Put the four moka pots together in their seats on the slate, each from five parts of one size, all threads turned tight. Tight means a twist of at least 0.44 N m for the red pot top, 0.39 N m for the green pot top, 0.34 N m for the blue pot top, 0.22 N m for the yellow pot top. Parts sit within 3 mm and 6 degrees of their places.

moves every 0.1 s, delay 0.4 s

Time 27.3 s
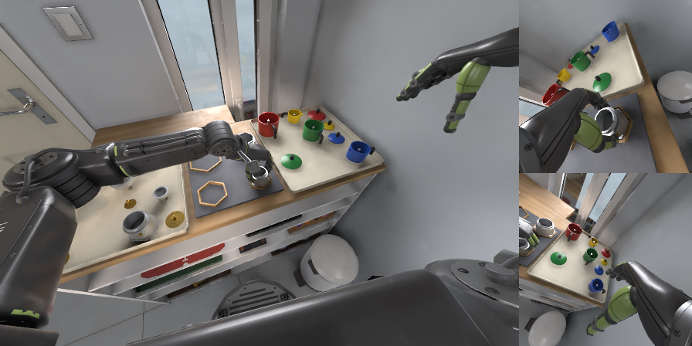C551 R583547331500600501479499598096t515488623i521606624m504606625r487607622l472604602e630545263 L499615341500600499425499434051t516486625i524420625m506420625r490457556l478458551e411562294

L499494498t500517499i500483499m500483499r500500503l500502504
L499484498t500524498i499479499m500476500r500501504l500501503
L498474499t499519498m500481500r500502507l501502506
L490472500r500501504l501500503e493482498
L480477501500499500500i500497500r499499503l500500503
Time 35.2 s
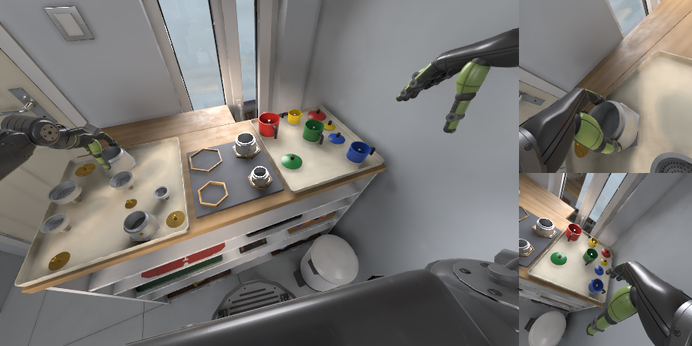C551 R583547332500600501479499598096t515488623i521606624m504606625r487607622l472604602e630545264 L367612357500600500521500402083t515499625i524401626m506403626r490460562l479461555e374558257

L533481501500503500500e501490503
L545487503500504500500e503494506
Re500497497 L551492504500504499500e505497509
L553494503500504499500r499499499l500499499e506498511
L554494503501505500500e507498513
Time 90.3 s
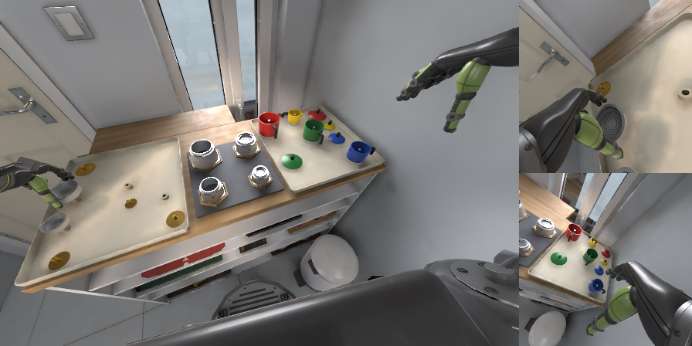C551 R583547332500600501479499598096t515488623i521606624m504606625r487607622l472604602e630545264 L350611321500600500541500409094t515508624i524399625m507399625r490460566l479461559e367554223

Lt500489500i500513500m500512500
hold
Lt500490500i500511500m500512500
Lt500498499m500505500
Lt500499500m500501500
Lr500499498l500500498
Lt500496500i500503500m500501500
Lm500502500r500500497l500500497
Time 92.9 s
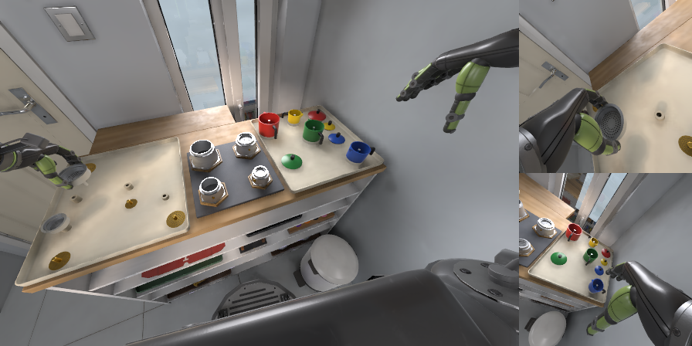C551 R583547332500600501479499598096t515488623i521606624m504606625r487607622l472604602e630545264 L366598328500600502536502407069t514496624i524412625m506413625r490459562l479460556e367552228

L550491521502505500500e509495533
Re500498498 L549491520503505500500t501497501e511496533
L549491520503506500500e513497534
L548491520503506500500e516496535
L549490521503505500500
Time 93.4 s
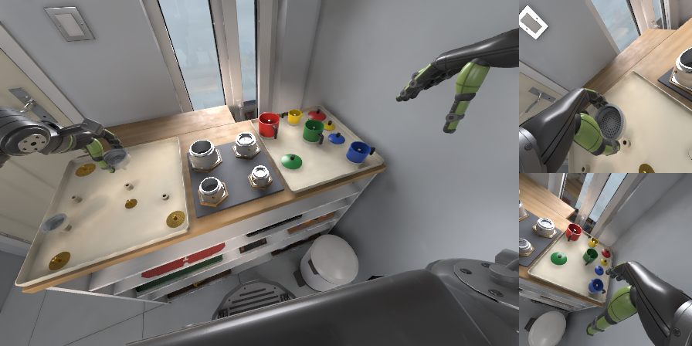C551 R583547332500600501479499598096t515488623i521606624m504606625r487607622l472604602e630545264 L394594341499600508526508404069t514496624i524412625m506413625r490459562l479460556e369551243

L549491520503505500500
L549491520503506501500
L548492520503506501500
L543496518503506500500e524496529
L534503514502504500500
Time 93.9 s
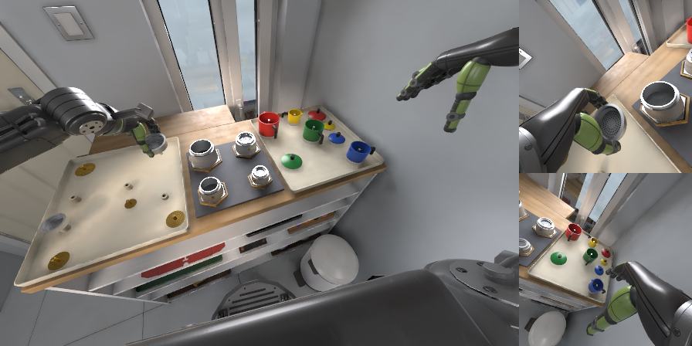C551 R583547332500600501479499598096t515488623i521606624m504606625r487607622l472604602e630544263 L420589353500599513516512402069t515497625i524413625m506413625r490459562l479460556e376548262

L521512509
L509525503
L501525500
L499516499
L499506499
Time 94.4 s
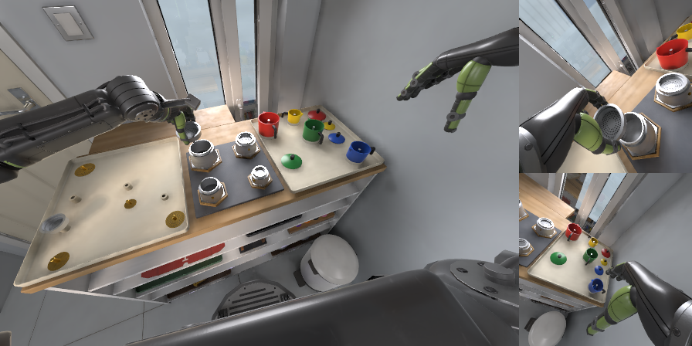C551 R583547331500600501479499598096t515488623i521606624m504606625r487607622l472604602e630544263 L444587364501599517506517402069t515497625i524413625m506413625r490459562l479460556e388547278

L499502499
hold
hold
hold
hold
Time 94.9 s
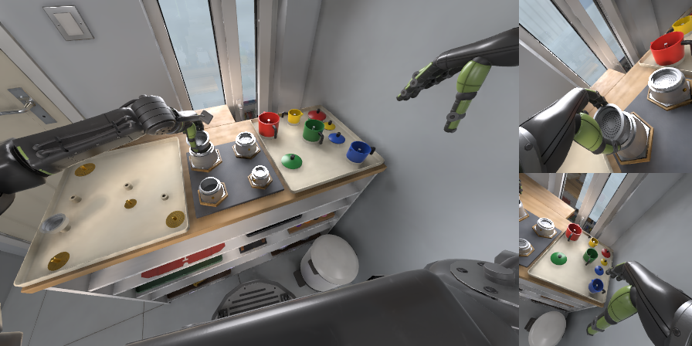C551 R583547331500600501479499598096t515488623i521606624m504606625r487607622l472604602e630544263 L447597365501599517506517402069t515497625i524413625m506413625r490459562l479460556e390553280

hold
L499499498
L498499497
hold
L499498499
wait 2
L500502500
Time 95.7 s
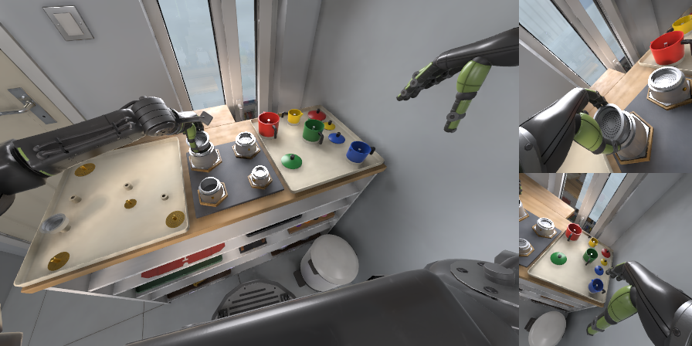C551 R583547331500600501479499598096t515488623i521606624m504606625r487607622l472604602e630544263 L446597365501598517506517402069t515497625i524413625m506413625r490459562l479460556e390553280

L501504501499500500500
L500504500
hold
hold
hold
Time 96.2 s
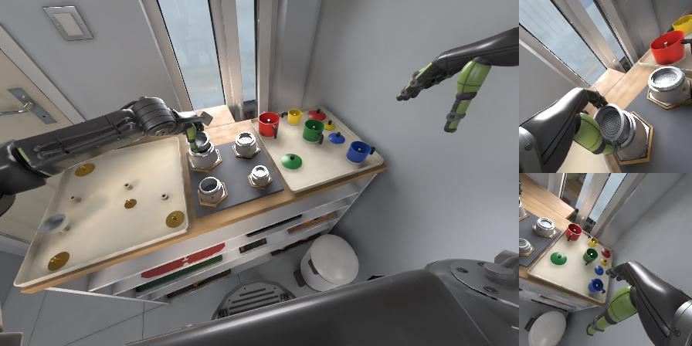C551 R583547331500600501479499598096t515488623i521606624m504606625r487607622l472604602e630544263 L447598365501599517506517402069t515497625i524413625m506413625r490459562l479460556e390553280

L499502498
L499505498
L499505498
L499502498
L499501497
L499500497
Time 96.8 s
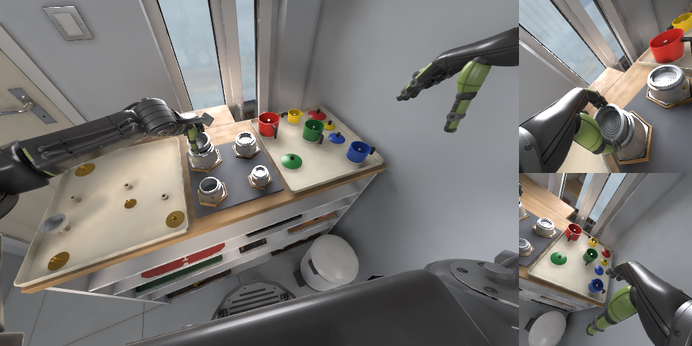C551 R583547331500600501479499598096t515488623i521606624m504606625r487607622l472604602e630544263 L447599365501599516506516401069t515497625i524413625m506413625r490459562l479460556e390554280

L499500498497500500500
L499501500493500499500
L499502502492500499500
L499502502492500500500e508493507
L500502502494500500500
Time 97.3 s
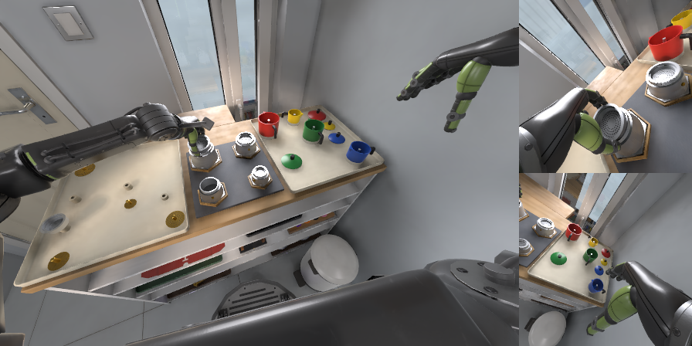C551 R583547331500600501479499598096t515488623i521606624m504606625r487607622l472604602e630544263 L447601365501599516506516402069t515497625i524412625m506413625r490459562l479460556e390555280

L500502501496500500500
L499502500498500500500
hold
hold
hold
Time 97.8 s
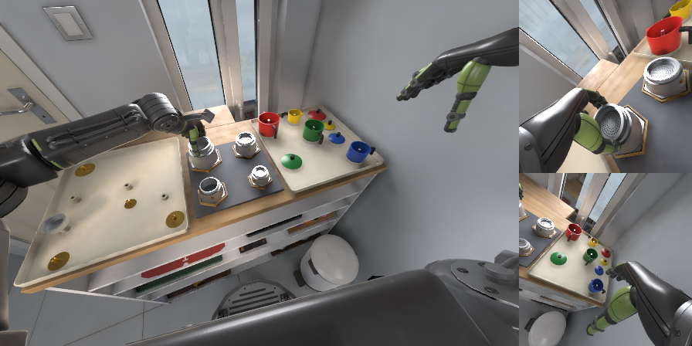C551 R583547331500600501479499598096t515488623i521606624m504606625r487607622l472604602e630544263 L447603365501600502506502400069t515497625i524413625m506413625r490459562l479460556e394553283

L499501499t500498500i500501500
L499503499t501500500i500501500m500501500
L499504499t500502500i500498500m500498500
L499505499
L499505498
L500503498
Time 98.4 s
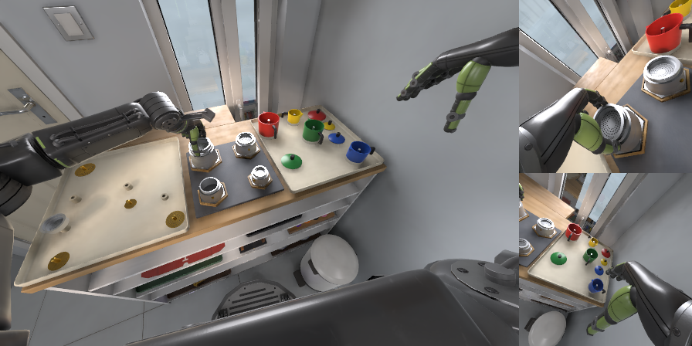C551 R583547331500600501479499598096t515488623i521606624m504606625r487607622l472604602e630544263 L446604366501600501506501400070t515497625i524412625m506413625r490459562l479460556e394553284

hold
hold
Lt500506500i500492500m500491500r500500501l500500501
L499500499500499500500t500508500i500490500m500489500r500500502l500500502
Lt500508500i500492500
L499498499t500499500i500499500m500498500r500500502l500500502
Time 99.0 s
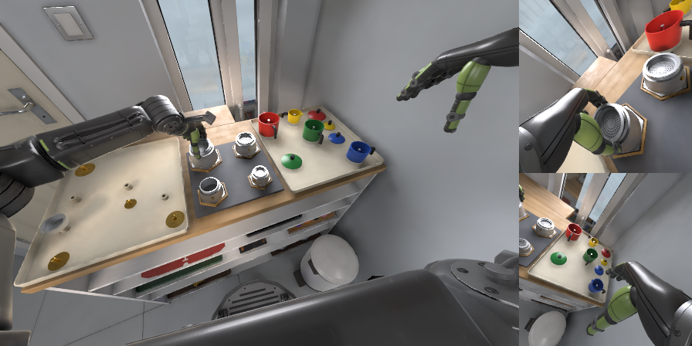C551 R583547331500600501479499598096t515488623i521606624m504606625r487607622l472604602e630544263 L447606365501600501506501400075t515500624i524410625m506410625r490459562l479460556e394554284

Lm500502500r500500502
L499497499
Lr500501501l501500501
hold
hold
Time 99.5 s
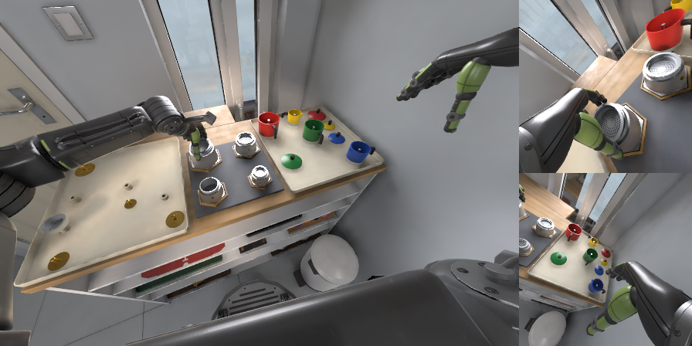C551 R583547331500600501479499598096t515488623i521606624m504606625r487607622l472604602e630544263 L447606365501600501507501400091t515506625i524401625m507400625r490459564l478461558e394554284

L500488499
L500478498
L499480496500503500500
L498490494500507500500
L499496492500510501500
L499498492499510501500
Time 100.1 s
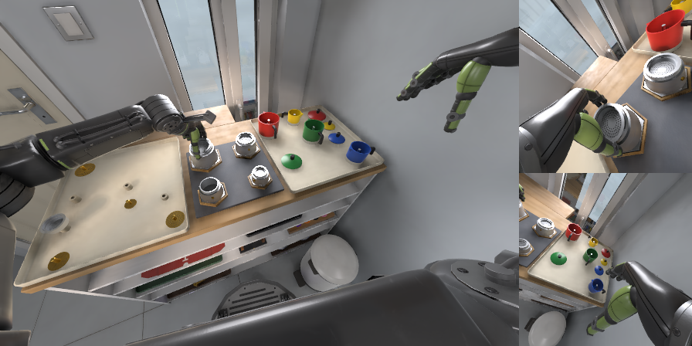C551 R583547331500600501479499598096t515488623i521606624m504606625r487607622l472604602e630544263 L447604365501600501507501400087t515504625i524402625m506402625r490460566l479461559e394553284

L499499492500510501500
L499500493500509500500
L499503495
L499506498
L499508499500500500500
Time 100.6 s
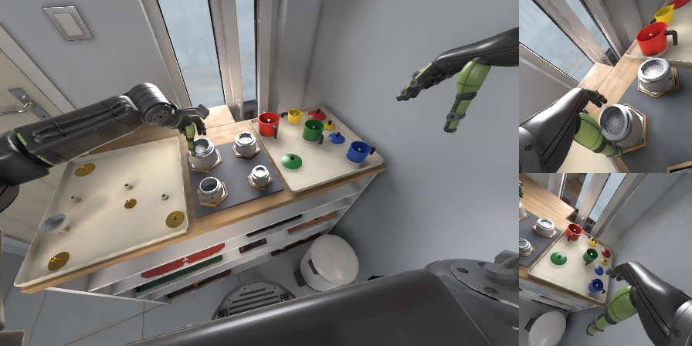C551 R583547331500600501479499598096t515488623i521606624m504606625r487607622l472604602e630544263 L446599363500600500494500400087t515504625i524402625m506402625r490460566l479461559e392551282

L499507499e501500501
L499502499
L500496499
hold
L499497499
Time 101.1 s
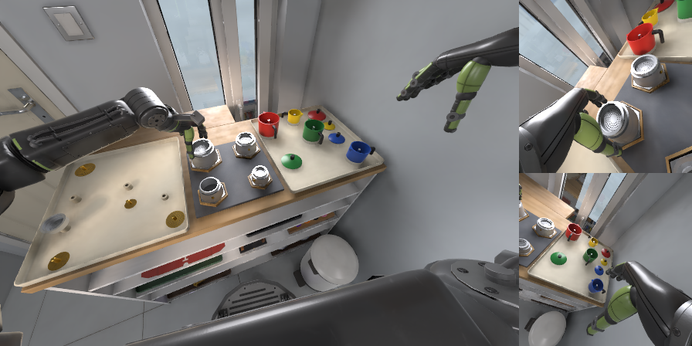C551 R583547331500600501479499598096t515488623i521606624m504606625r487607622l472604602e630544263 L446602361500600500486500401087t515504625i524402625m506402625r490460566l479461559e390552280

L499498499
hold
hold
L494492494
L487486489
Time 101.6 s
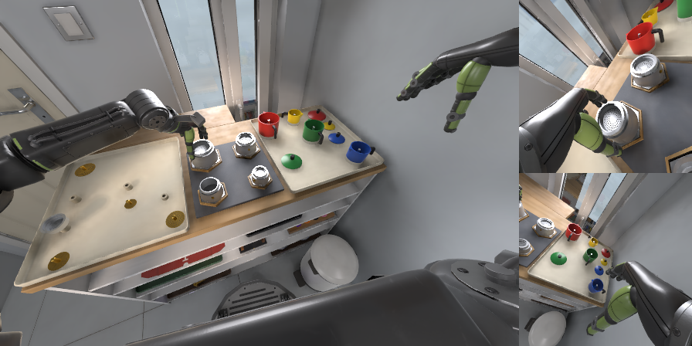C551 R583547331500600501479499598096t515488623i521606624m504606625r487607622l472604602e630544263 L446602361500600500486500401087t515504625i524402625m506402625r490460566l479461559e390552280

L477487483500496500500
L467494476500492500500
L460499471500490500500
L456502468500490500500
L455503467499490499500e475499459
